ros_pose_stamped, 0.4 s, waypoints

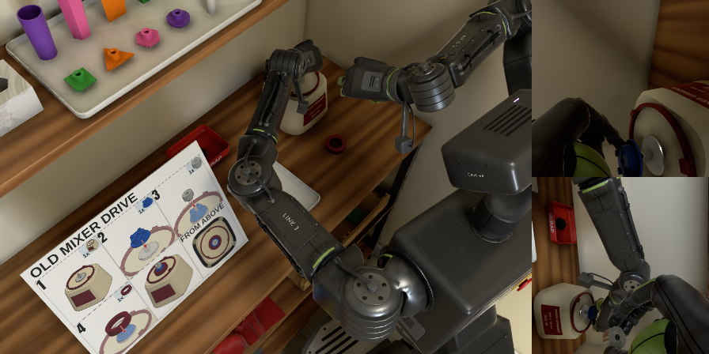R 393 -51 354, 44 -47 -76, 74 67 1, 17, tips 14 30 124, 23 62 125, 6 61 125, -10 43 56, -22 42 51. L 660 -102 168, 66 -8 -75, 14 99 2, 15, tips 14 -26 124, 15 -67 125, 7 -45 63, -10 -43 56, -22 -41 51. Base. Camera -97 528 1144, 45 -32 -84, -56 -83 1
right_pose: {position: {x: 0.3926, y: -0.0510, z: 0.3540}, orientation: {x: 0.382, y: 0.857, z: -0.134, w: 0.318}}
right_gripper: {position: 0.0169}
right_thumb: {thumb_x: 0.0139, thumb_y: 0.0297, thumb_z: 0.1239}
right_index: {index_x: 0.0235, index_y: 0.0617, index_z: 0.1252}
right_middle: {middle_x: 0.0059, middle_y: 0.0614, middle_z: 0.1253}
right_ring: {ring_x: -0.0102, ring_y: 0.0431, ring_z: 0.0557}
right_little: {little_x: -0.0222, little_y: 0.0418, little_z: 0.0512}
left_pose: {position: {x: 0.6597, y: -0.1015, z: 0.1681}, orientation: {x: 0.068, y: 0.932, z: -0.018, w: 0.355}}
left_gripper: {position: 0.0155}
left_thumb: {thumb_x: 0.0145, thumb_y: -0.0256, thumb_z: 0.1238}
left_index: {index_x: 0.0146, index_y: -0.0672, index_z: 0.1254}
left_middle: {middle_x: 0.0067, middle_y: -0.0450, middle_z: 0.0625}
left_ring: {ring_x: -0.0100, ring_y: -0.0431, ring_z: 0.0561}
left_little: {little_x: -0.0217, little_y: -0.0415, little_z: 0.0512}
base: {forward: 0.0000, left: 0.0000, turn_left: 0.000}

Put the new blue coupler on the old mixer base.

right_pose: {position: {x: 0.3925, y: -0.0506, z: 0.3541}, orientation: {x: 0.382, y: 0.857, z: -0.134, w: 0.319}}
right_gripper: {position: 0.0021}
right_thumb: {thumb_x: 0.0159, thumb_y: 0.0407, thumb_z: 0.1209}
right_index: {index_x: 0.0227, index_y: 0.0550, index_z: 0.1232}
right_middle: {middle_x: 0.0059, middle_y: 0.0554, middle_z: 0.1223}
right_ring: {ring_x: -0.0104, ring_y: 0.0432, ring_z: 0.0554}
right_little: {little_x: -0.0214, little_y: 0.0413, little_z: 0.0508}
left_pose: {position: {x: 0.6595, y: -0.1013, z: 0.1572}, orientation: {x: 0.068, y: 0.932, z: -0.018, w: 0.355}}
left_gripper: {position: 0.0002}
left_thumb: {thumb_x: 0.0161, thumb_y: -0.0403, thumb_z: 0.1200}
left_index: {index_x: 0.0173, index_y: -0.0535, index_z: 0.1211}
left_middle: {middle_x: 0.0067, middle_y: -0.0451, middle_z: 0.0625}
left_ring: {ring_x: -0.0102, ring_y: -0.0430, ring_z: 0.0558}
left_little: {little_x: -0.0210, little_y: -0.0406, little_z: 0.0519}
